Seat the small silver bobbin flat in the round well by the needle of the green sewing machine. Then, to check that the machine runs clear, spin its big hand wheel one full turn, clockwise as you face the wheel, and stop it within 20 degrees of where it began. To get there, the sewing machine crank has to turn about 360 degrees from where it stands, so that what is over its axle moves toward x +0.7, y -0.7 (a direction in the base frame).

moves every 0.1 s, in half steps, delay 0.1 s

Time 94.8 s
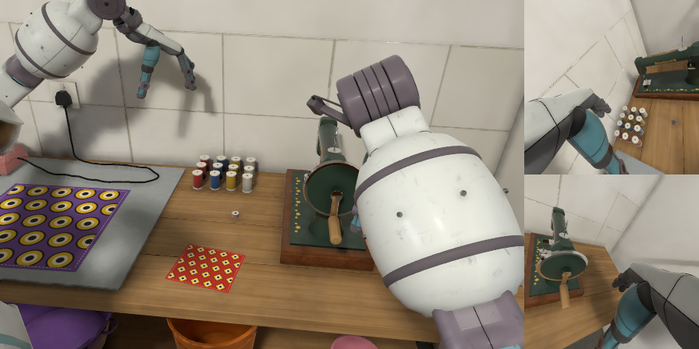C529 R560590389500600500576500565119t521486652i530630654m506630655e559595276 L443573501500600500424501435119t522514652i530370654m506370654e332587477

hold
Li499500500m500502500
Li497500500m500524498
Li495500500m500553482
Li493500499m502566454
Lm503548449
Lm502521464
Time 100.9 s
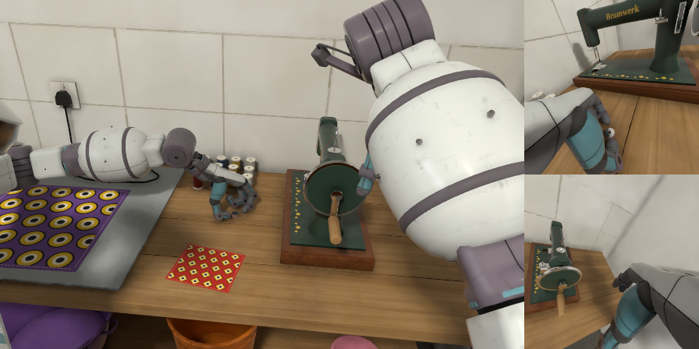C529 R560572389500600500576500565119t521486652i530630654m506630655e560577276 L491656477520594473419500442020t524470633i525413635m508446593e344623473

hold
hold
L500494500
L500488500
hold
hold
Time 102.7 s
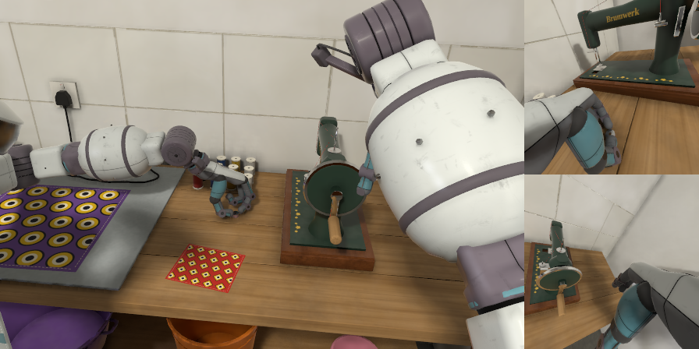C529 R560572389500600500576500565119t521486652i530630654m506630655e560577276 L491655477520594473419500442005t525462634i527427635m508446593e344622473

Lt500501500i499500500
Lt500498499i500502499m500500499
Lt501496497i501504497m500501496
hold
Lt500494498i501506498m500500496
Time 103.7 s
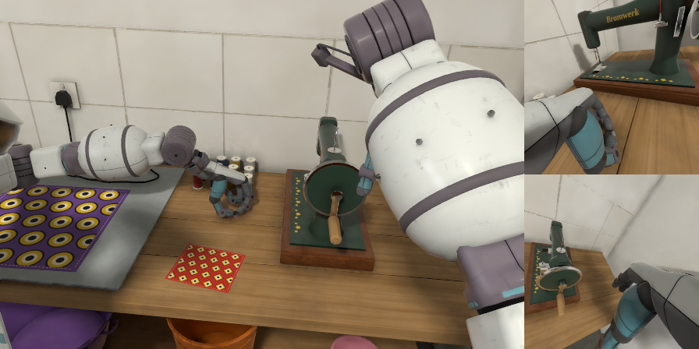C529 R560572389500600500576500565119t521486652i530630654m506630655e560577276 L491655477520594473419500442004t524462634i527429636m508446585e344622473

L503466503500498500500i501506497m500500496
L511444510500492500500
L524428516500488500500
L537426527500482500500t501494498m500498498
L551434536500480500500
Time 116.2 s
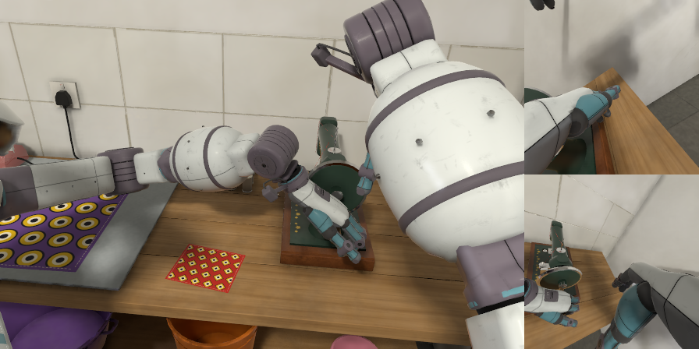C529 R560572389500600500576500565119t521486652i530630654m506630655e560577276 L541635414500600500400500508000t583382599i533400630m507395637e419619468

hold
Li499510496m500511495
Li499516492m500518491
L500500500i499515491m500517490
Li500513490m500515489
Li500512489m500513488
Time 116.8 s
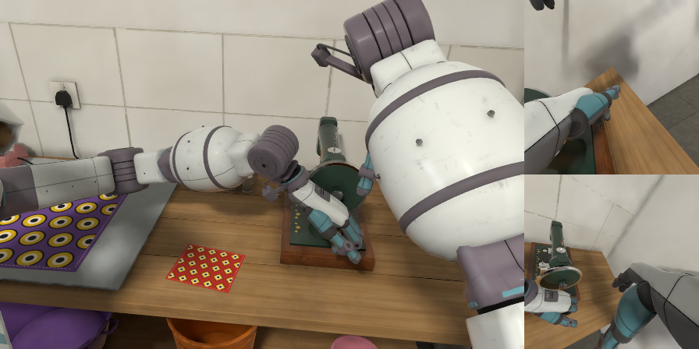C529 R560572389500600500576500565119t521486652i530630654m506630655e560577276 L541635414500600500400500508000t583382599i532412624m507409630e419619468

Li500510488m500512487
Li500508488m500509487
Li500507488m501508486
Li500500501m501508486
Lm500509485
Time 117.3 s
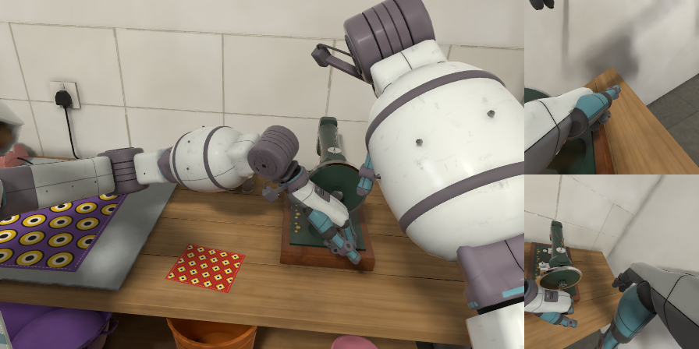C529 R560572389500600500576500565119t521486652i530630654m506630655e560577276 L541635414500600500400500508000t583382599i532430604m507429608e419619468

Li500500499m500504493
Li500501499m499500500
Lt499500500i500501499m500499500
Li500501499
Lt497499499m501500500
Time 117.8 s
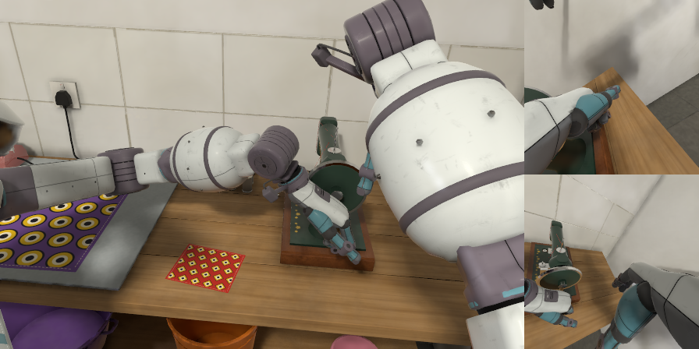C529 R560572389500600500576500565119t521486652i530630654m506630655e560577276 L541635414500600500400500508000t583382599i532430606m507436598e419619468

Lt496498499m500500499
Lt494497499
Lt493497499
Lm500500499
Lt496498499
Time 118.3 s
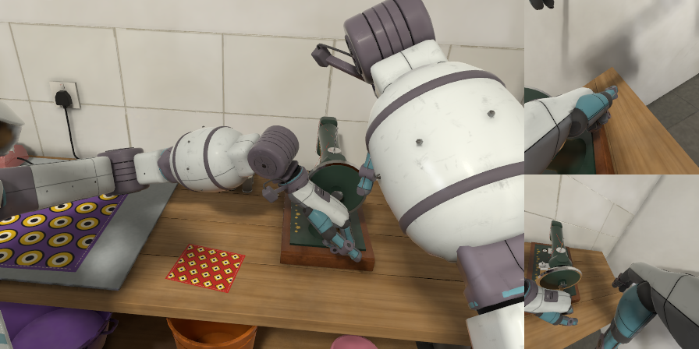C529 R560572389500600500576500565119t521486652i530630654m506630655e560577276 L541635414500600500400500508000t576379597i532431605m507436597e419619468

Lt497499499
hold
L498496499
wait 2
L487496502
L473494504
L461488504
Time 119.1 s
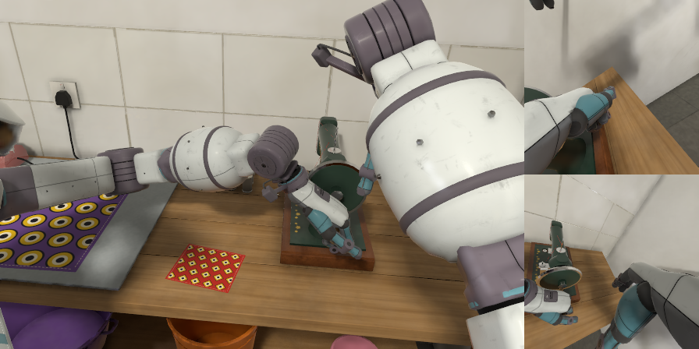C529 R560572389500600500576500565119t521486652i530630654m506630655e560577276 L540635414499600500400499508000t571377596i532431604m507436597e418619468

L454480504
L453468503i500501499
L454456504
L465444503
L476438503e494464513
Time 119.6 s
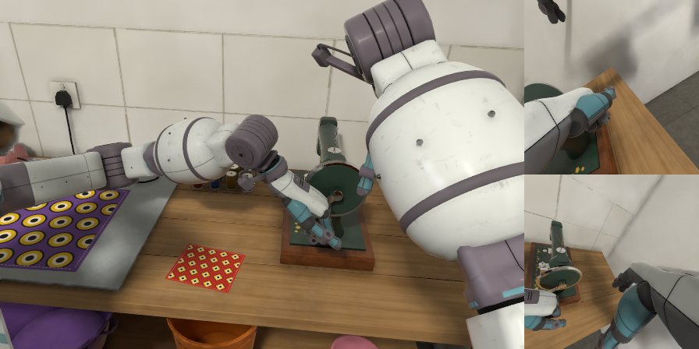C529 R560572389500600500576500565119t521486652i530630654m506630655e560577276 L529629415500600500400500508000t571377596i532432604m507436597e411617472

L491436501i500500499m500500499e508462507
L504436499i500501499e520462503
L518440497e528466497
L528444497m500500499
L541452497i500500499
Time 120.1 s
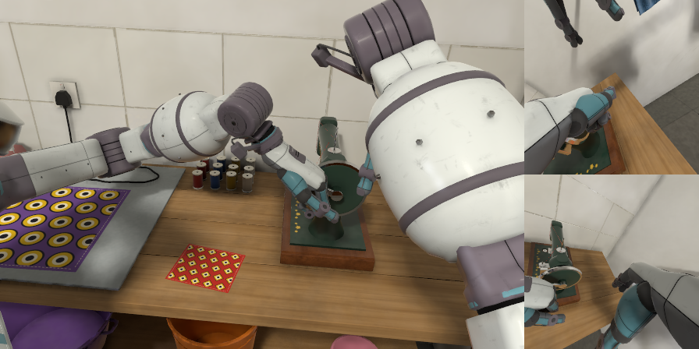C529 R560572389500600500576500565119t521486652i530630654m506630655e560577276 L527613415499600500400499508000t571377596i532434603m507437596e414608473

L550462496i500500499m500500499
L557472494501500498500
L561486493i500500499m500500499
L561500493
L561512495i500500499m500500499
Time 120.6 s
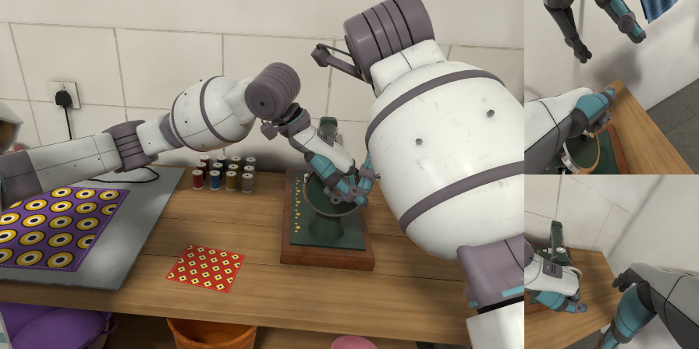C529 R560572389500600500576500565119t521486652i530630654m506630655e560577276 L538605414499600500400499508000t571377596i532434602m507438595e426602468

L556526496
L550536496i500500499m500500499
L539546496
L528554497i500500499m500500499e507522492
L515562499e494526498
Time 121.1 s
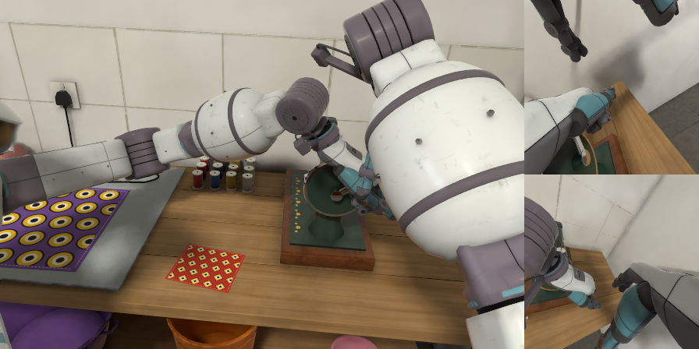C529 R560572389500600500576500565119t521486652i530630654m506630655e560577276 L553611413500600500400500508000t571377596i532435601m507439594e434605463

L502564501
L485564501i500501499m500500499
L468560502
L452550505
L441534506t501500500i500501499
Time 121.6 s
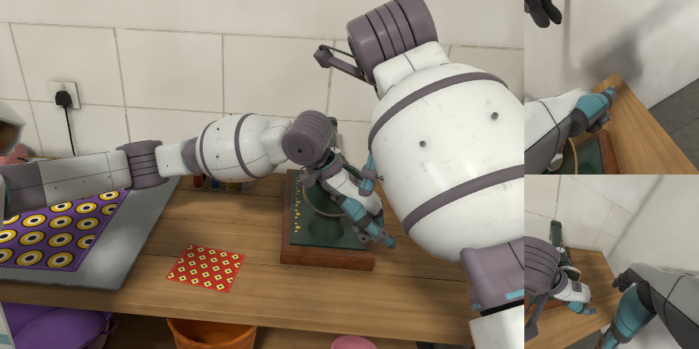C529 R561573389499600500576500565119t521486652i530630654m506630655e560577276 L554628413497600500400497508000t571377596i532434601m507438593e432612463

L441522506t502500500m500500499
L450514504t501500500
L461504504t499500500i500500499
L470496503
L480494502
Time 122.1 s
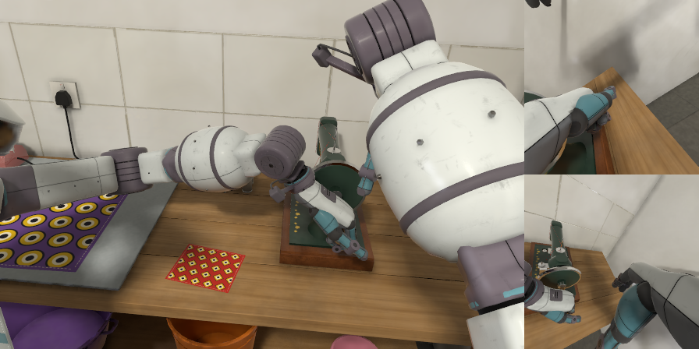C529 R560572389500600500576500565119t521486652i530630654m506630655e560577276 L543635414499600500400499508000t573377596i532435600m507439593e421618467

hold
Li500500499
hold
L498496499
Lt503501501i500497508m500498507
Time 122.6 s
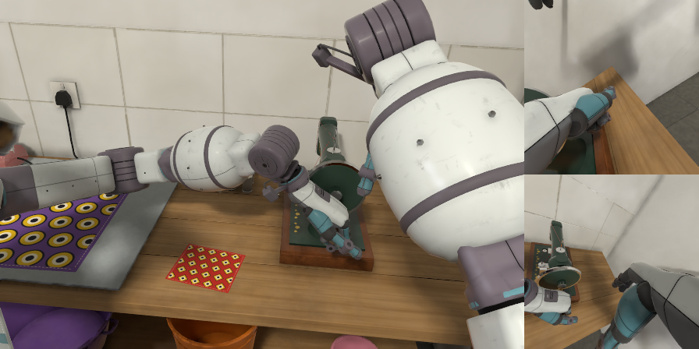C529 R560572389500600500576500565119t521486652i530630654m506630655e560577276 L540635414499600500400499508000t571377596i532436600m507439593e419618468

Lt508503502i500486519m500479533
Lt510504502i501471526m500462541
Lt509504501
Lm500480511
Lt502501500i501488504m500488503
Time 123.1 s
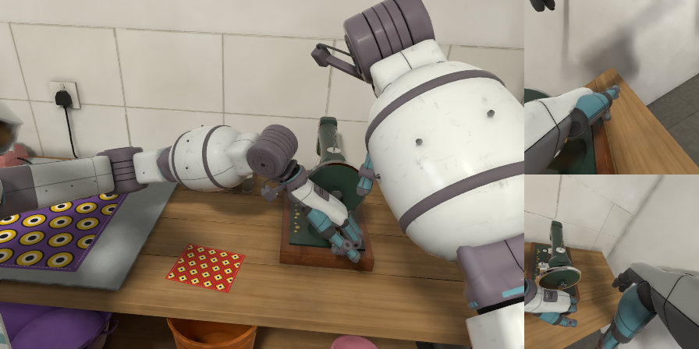C529 R560572389500600500576500565119t521486652i530630654m506630655e560577276 L540635414500600500400500508000t582381598i533409627m507403635e419618468

hold
hold
hold
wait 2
L499500497
L497500489
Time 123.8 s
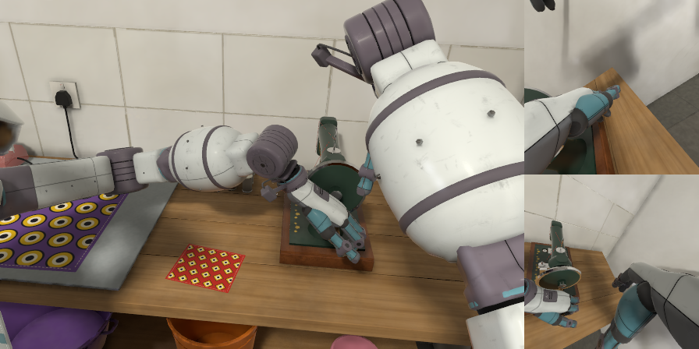C529 R560572389500600500576500565119t521486652i530630654m506630655e560577276 L540635414500600500400500508000t583382598i533399630m507395637e419619468

L496500473e509496497
L496500450e520496492
L494498429
L487490413
L479480411
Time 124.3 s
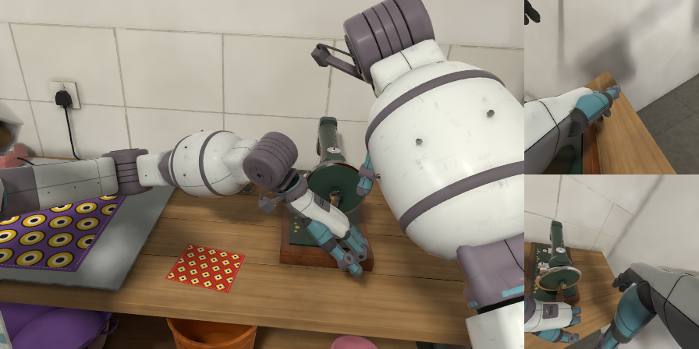C529 R560572389500600500576500565119t521486652i530630654m506630655e560577276 L539634402500600500400500508000t583382598i533399630m507395637e422619466

L474468420
L475466437
L479470455
L485478468
L493488483
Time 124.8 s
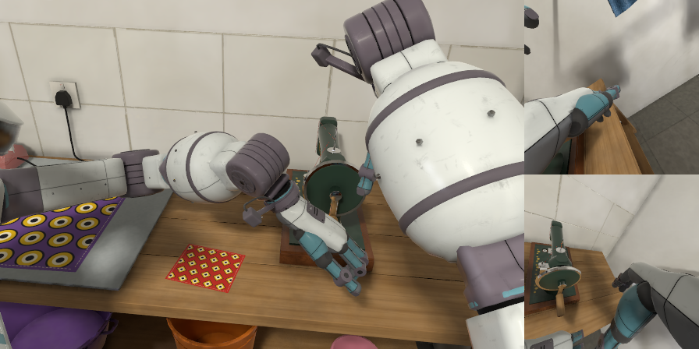C529 R560572389500600500576500565119t521486652i530630654m506630655e560577276 L533627385501600500400500508000t583382598i533399630m507395637e430617462

L497496495
hold
hold
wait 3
L500502500
hold
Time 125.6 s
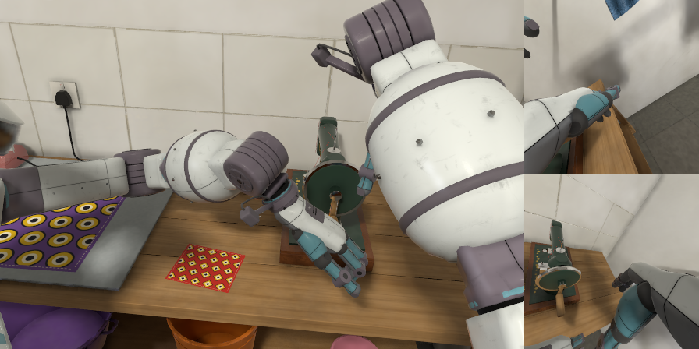C529 R560572389500600500576500565119t521486652i530630654m506630655e560577276 L533626383500600500400500508000t583382598i533399630m507395637e432616462

hold
hold
hold
hold
hold
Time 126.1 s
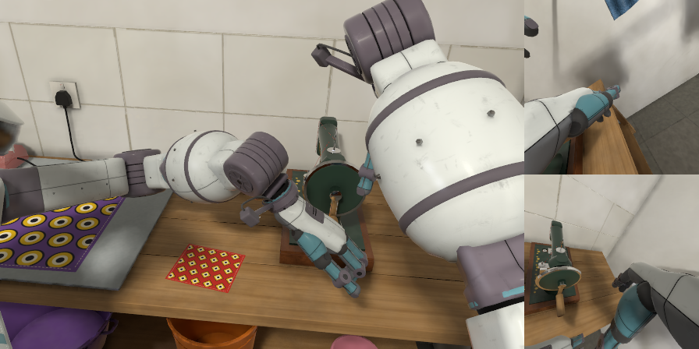C529 R560572389500600500576500565119t521486652i530630654m506630655e560577276 L533626383500600500400500508000t583382598i533399630m507395637e432616462

hold
hold
hold
hold
hold
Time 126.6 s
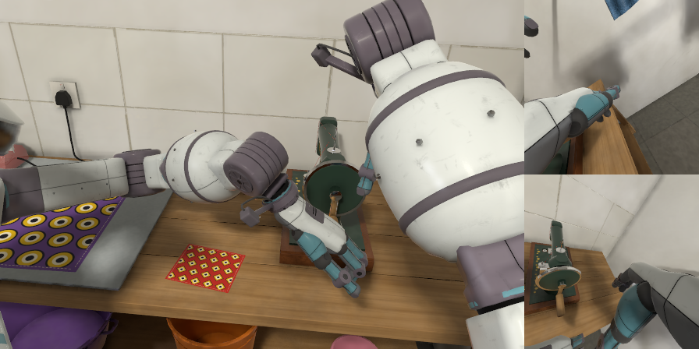C529 R560572389500600500576500565119t521486652i530630654m506630655e560577276 L533626383500600500400500508000t583382598i533399630m507395637e432616462

done
